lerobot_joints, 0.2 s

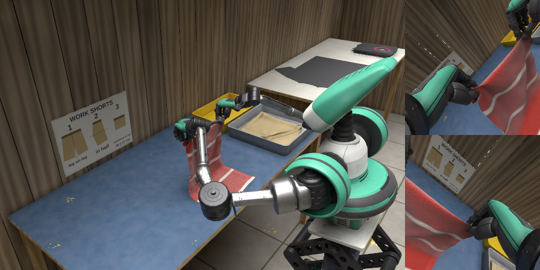R joints 71 35 -47 101 32 -76 42, 643 -120 265, 34 4 -94, 93 9 35, 1, tips 14 36 125, 22 51 126, 2 52 127, -13 47 122, -28 49 110. L joints 85 44 -64 96 59 -55 27, 648 103 268, 32 -15 -94, -84 41 -35, 0, tips 17 -37 124, 22 -52 126, 2 -50 126, -12 -47 122, -28 -49 109. Torso joints 236. Base. Camera -236 1084 1035, 55 -67 -50, -78 -62 -3
{"right_j1.pos": 71.4, "right_j2.pos": 34.8, "right_j3.pos": -47.3, "right_j4.pos": 101.1, "right_j5.pos": 32.0, "right_j6.pos": -76.5, "right_j7.pos": 41.9, "right_grip.pos": 1, "right_thumb_x.pos": 14.5, "right_thumb_y.pos": 35.6, "right_thumb_z.pos": 124.7, "right_index_x.pos": 21.7, "right_index_y.pos": 50.6, "right_index_z.pos": 125.8, "right_middle_x.pos": 1.8, "right_middle_y.pos": 52.3, "right_middle_z.pos": 126.6, "right_ring_x.pos": -12.8, "right_ring_y.pos": 46.9, "right_ring_z.pos": 121.7, "right_little_x.pos": -28.1, "right_little_y.pos": 49.2, "right_little_z.pos": 109.5, "left_j1.pos": 85.3, "left_j2.pos": 43.9, "left_j3.pos": -64.3, "left_j4.pos": 95.7, "left_j5.pos": 58.7, "left_j6.pos": -54.6, "left_j7.pos": 26.6, "left_grip.pos": 0, "left_thumb_x.pos": 16.8, "left_thumb_y.pos": -37.3, "left_thumb_z.pos": 124.0, "left_index_x.pos": 22.4, "left_index_y.pos": -52.3, "left_index_z.pos": 126.3, "left_middle_x.pos": 1.5, "left_middle_y.pos": -49.5, "left_middle_z.pos": 125.9, "left_ring_x.pos": -12.2, "left_ring_y.pos": -46.9, "left_ring_z.pos": 121.8, "left_little_x.pos": -28.1, "left_little_y.pos": -49.2, "left_little_z.pos": 108.8, "t1.pos": 236.5, "forward.pos": 0.0, "left.pos": 0.0, "turn_left.pos": 0.0}

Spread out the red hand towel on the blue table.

{"right_j1.pos": 70.4, "right_j2.pos": 36.0, "right_j3.pos": -46.9, "right_j4.pos": 104.7, "right_j5.pos": 32.0, "right_j6.pos": -78.2, "right_j7.pos": 43.2, "right_grip.pos": 0, "right_thumb_x.pos": 20.5, "right_thumb_y.pos": 77.9, "right_thumb_z.pos": 101.5, "right_index_x.pos": 17.9, "right_index_y.pos": 25.8, "right_index_z.pos": 112.7, "right_middle_x.pos": 5.1, "right_middle_y.pos": 38.1, "right_middle_z.pos": 119.0, "right_ring_x.pos": -12.7, "right_ring_y.pos": 46.8, "right_ring_z.pos": 121.7, "right_little_x.pos": -28.0, "right_little_y.pos": 49.2, "right_little_z.pos": 109.5, "left_j1.pos": 84.7, "left_j2.pos": 45.9, "left_j3.pos": -63.8, "left_j4.pos": 99.5, "left_j5.pos": 58.3, "left_j6.pos": -55.6, "left_j7.pos": 28.3, "left_grip.pos": 0, "left_thumb_x.pos": 20.3, "left_thumb_y.pos": -76.0, "left_thumb_z.pos": 102.2, "left_index_x.pos": 17.8, "left_index_y.pos": -25.6, "left_index_z.pos": 112.4, "left_middle_x.pos": 5.5, "left_middle_y.pos": -37.1, "left_middle_z.pos": 119.0, "left_ring_x.pos": -12.2, "left_ring_y.pos": -47.0, "left_ring_z.pos": 121.8, "left_little_x.pos": -28.0, "left_little_y.pos": -49.2, "left_little_z.pos": 108.8, "t1.pos": 236.5, "forward.pos": 13.1, "left.pos": -1.2, "turn_left.pos": -0.1}
